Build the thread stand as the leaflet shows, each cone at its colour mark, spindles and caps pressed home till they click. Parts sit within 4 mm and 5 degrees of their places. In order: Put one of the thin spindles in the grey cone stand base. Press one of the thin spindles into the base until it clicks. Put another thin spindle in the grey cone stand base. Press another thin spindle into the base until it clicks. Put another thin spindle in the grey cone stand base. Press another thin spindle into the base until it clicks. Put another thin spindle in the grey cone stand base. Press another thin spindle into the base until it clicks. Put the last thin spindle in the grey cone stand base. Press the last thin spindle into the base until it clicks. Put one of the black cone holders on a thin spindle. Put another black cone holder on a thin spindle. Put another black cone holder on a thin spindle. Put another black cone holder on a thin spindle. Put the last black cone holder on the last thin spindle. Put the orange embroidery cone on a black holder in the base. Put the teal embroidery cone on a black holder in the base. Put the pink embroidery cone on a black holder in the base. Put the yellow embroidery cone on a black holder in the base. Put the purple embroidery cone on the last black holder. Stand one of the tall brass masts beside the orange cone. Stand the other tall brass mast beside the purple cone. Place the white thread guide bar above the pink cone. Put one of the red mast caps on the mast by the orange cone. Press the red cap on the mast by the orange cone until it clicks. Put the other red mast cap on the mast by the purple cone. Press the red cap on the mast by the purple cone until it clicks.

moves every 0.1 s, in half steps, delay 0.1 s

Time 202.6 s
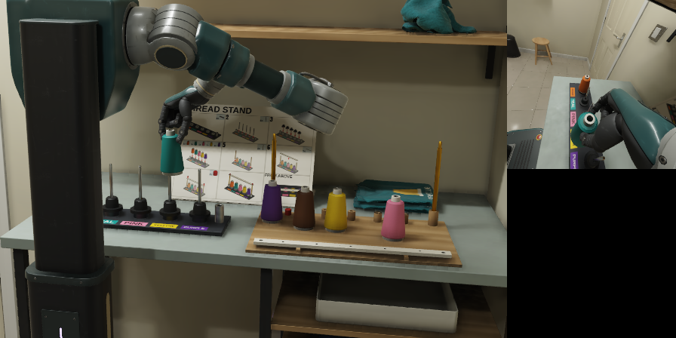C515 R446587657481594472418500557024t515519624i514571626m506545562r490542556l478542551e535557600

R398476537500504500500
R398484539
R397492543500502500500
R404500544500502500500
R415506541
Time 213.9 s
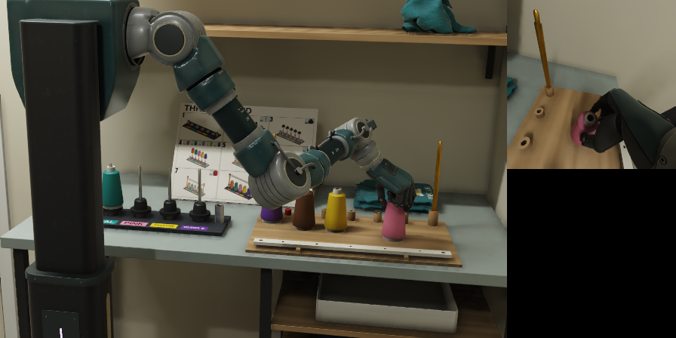C515 R590625646513594532593500462025t515518624i515571625m507544571r490540563l479539557e514589570

Rm500500497l500500498
Rm500500497r500500497l500500498
hold
Rm500500497r500501497l500501498
hold
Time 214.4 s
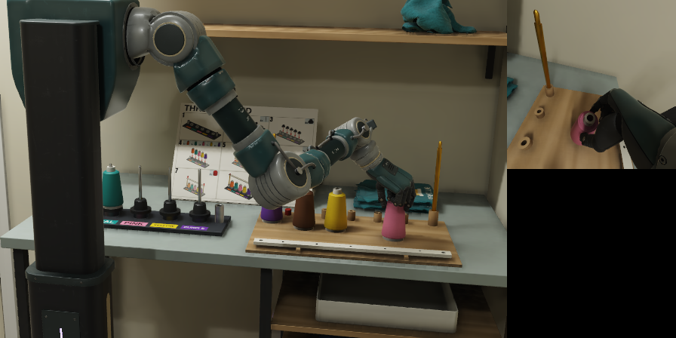C515 R590625646513594532593500462024t515518624i516571625m507544567r490540559l479540554e514589570

R498488499500496500500m500500497l500501498
R493472498500490500500m500501498r500501498e513488485
R483454498500482500500e516486473
R469440501500472500500m500501499r499501499l500501499e514486466
R456426505502466500500e514484464
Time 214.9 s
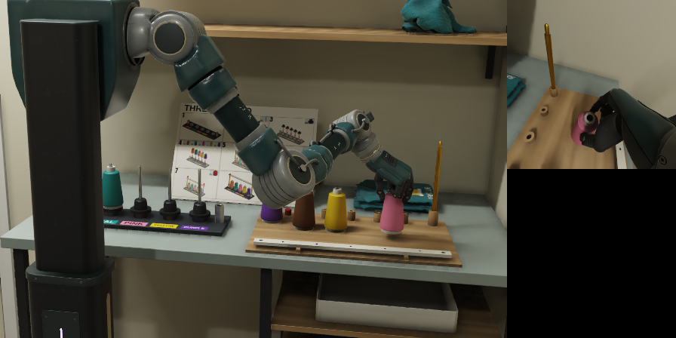C515 R588619646510594533596500472025t515518624i516571625m507545563r490541556l478541552e516588567

R442418506502464500500e516480463
R432416508500462500500r500502500
R425418512500462500500
R419424513500462500500
R415430514500462500500
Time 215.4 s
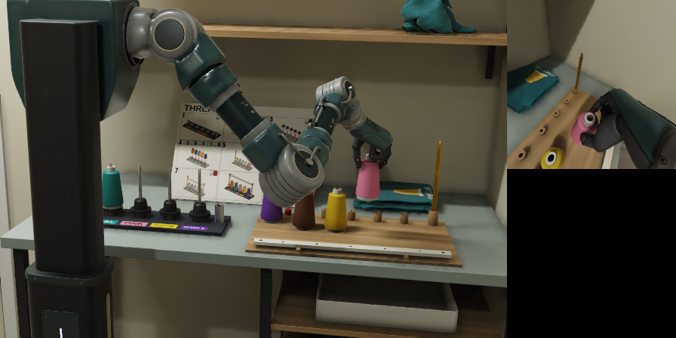C515 R571598649499594534600500505025t515518624i516571625m507545563r490543556l478542551e519583558

R412438517500460500500e516482490
R408446518500460500500e515484494
R404454521500462500500e513488501
R400460522500462502500e512490507
R398464522500462502500e513490513
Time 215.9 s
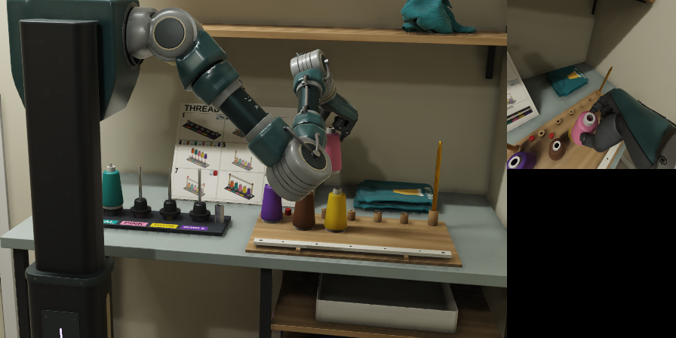C515 R546584654487594531592499539025t515518624i516571625m507545563r490543556l478542551e523580556

R396470523500462502500e514490517
R395472523500462500500
R395474523502462500500
R392478522500462502500
R392482522500460502500
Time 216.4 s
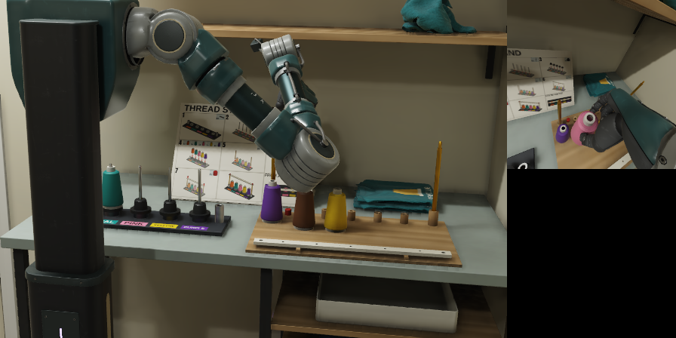C515 R518577661477594525573499568025t515518624i516571625m507545563r490543556l478542551e527577562

R392484520500460500500
R390486520502462500500
R389490519500462502500
R389492517500462502500
R390494514500462502500
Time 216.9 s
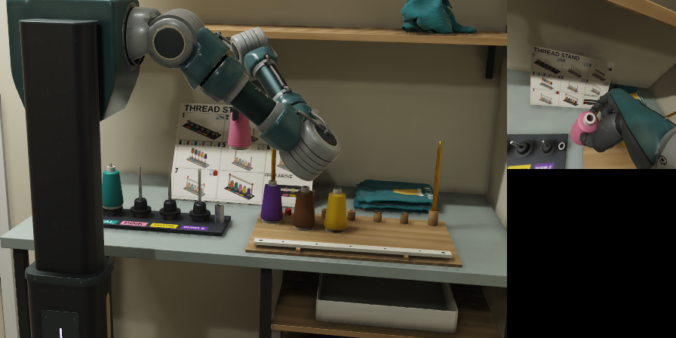C515 R490574666470594515545500589025t515518624i516571625m507545563r490543556l478542551e529575576

R388498515500462502500
R388502515500462502500
R390504512502462500500
R390510512502462500500
R391516510500462502500
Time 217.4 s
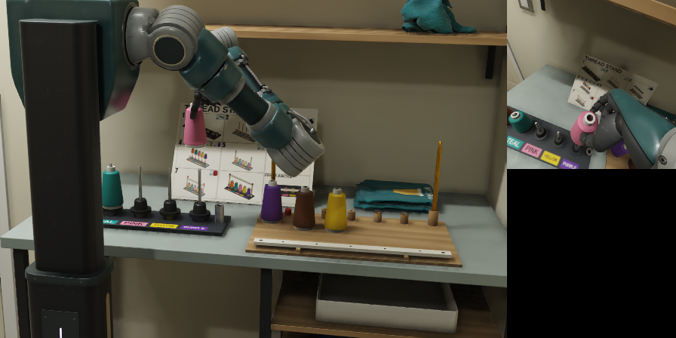C515 R461575669467594504511500599025t515518624i516571625m507545563r490543556l478542551e523578594

R394520511500462502500
R396524511500462502500
R406528510500464500500
R419528507500468500500
R439524504502470501500
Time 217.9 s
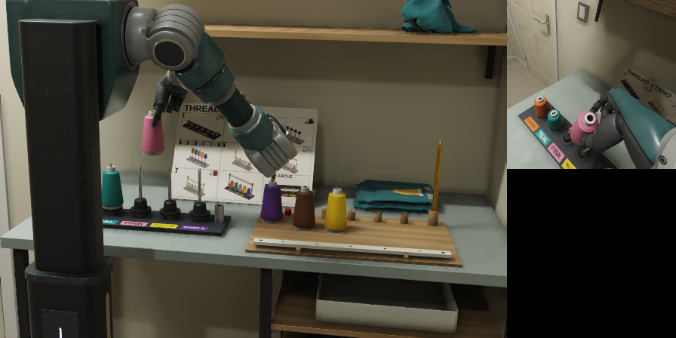C515 R434581672467594492477500597025t515518624i516571625m507545563r490543556l478542551e509583608

R460520504500474502500
R478512501500482502500
R490504500
R498500499500498500500
Rt502514497
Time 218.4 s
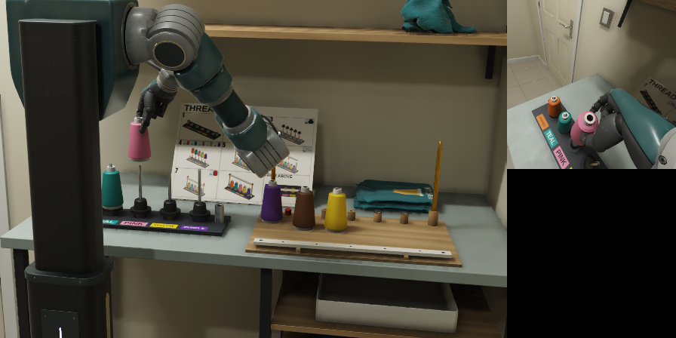C515 R427585673468594487461500592025t515518624i516571625m507545563r490543556l478542551e505584612

hold
R497512497
R499532494
R499556494498500500500
R500576498
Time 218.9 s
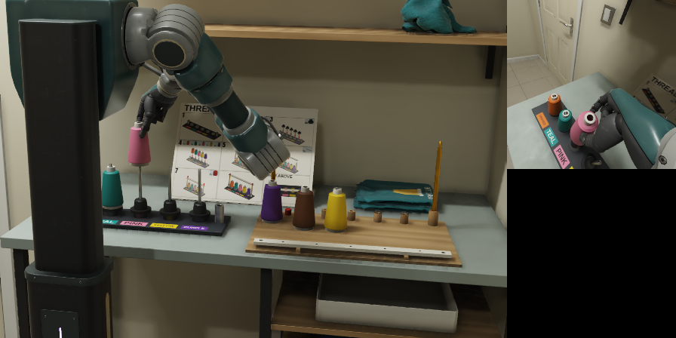C515 R427590673468594486461500592025t516518624i516571625m507545563r490543556l478542551e506585610

R498584499
R498582499
R498572499
R498560500
R498548499
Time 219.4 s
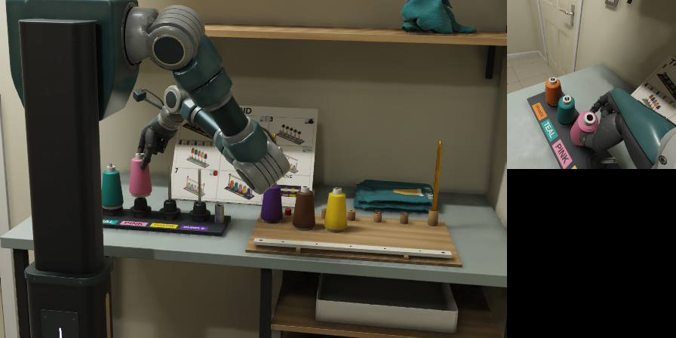C515 R427611673468594485461501592025t516518624i516571625m507545563r490543556l478542551e505590600

R498538499
R500524498
R500510498
hold
R498498499
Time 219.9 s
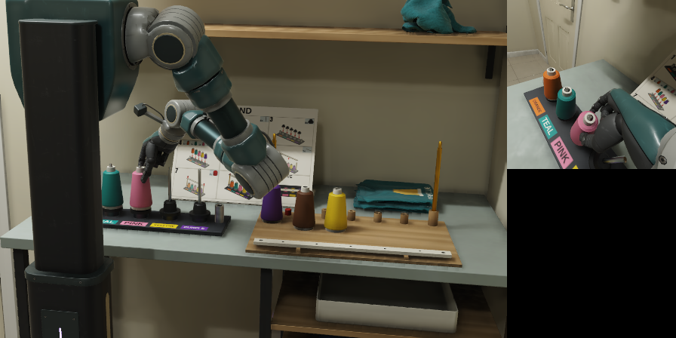C515 R427618673468594486461501592025t516518624i516571625m507545563r490543556l478542551e505591596

hold
Rt500507499i500493498
R498500499t501500500i500499500
Rt500499500i500501500
Rt500499500i501502500
R498494499t500498500
R500488500t500497500i500503500
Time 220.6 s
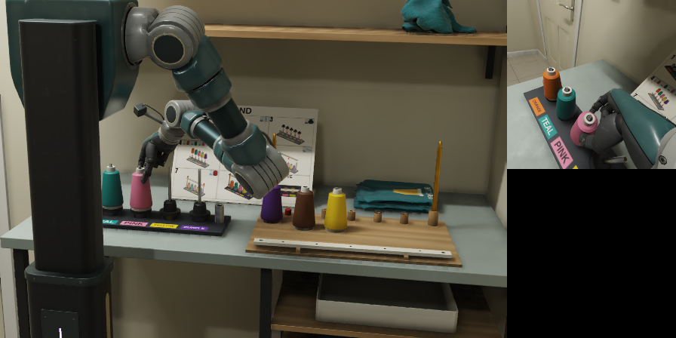C515 R427618673468594486461501592028t516516624i516573625m507545563r490543556l478542551e505592596

R508480500t500492500i500509500m500499504r500498503l501498502
R520474499t499488500i499515500m500499506r500499503l501498503
R538466497500502498500i499514500m500500506r500498506l501498506
R559458496m500500506
R578456491500502500500t500498500m500500505r500500504l500499503
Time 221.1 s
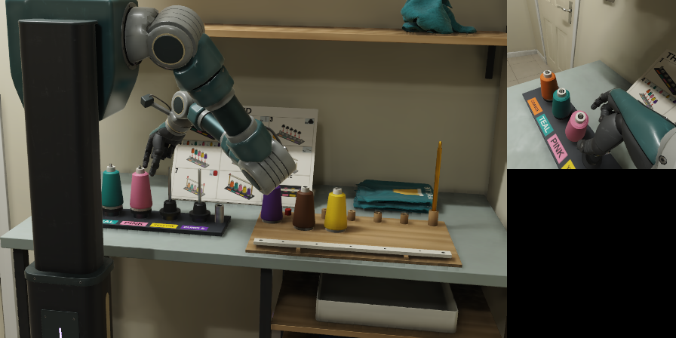C515 R434612673468594486462501592047t515504624i515589625m507544569r490541561l479539556e508589597

R592460488500502500500m500499504r500500502l500500502
R599468484r500500502l500500502
R602478479
R604488477502498500500r500499501
R604496477502496500500m500500501r500499501e555446437
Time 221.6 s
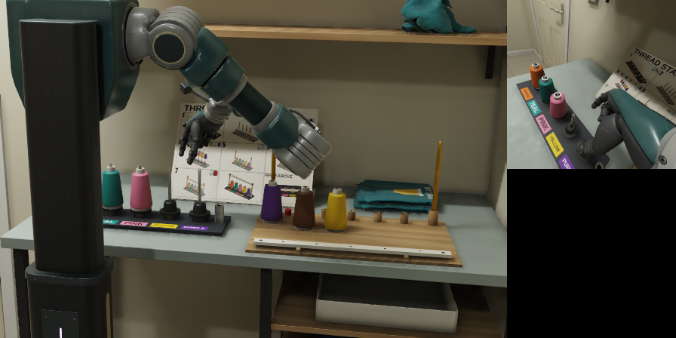C515 R460603669468594486463501593049t515503624i515590625m507543574r490541565l478539559e526577587

R604500477
R604500479500498500500r500500501
R604500481
R605500485
R606504487
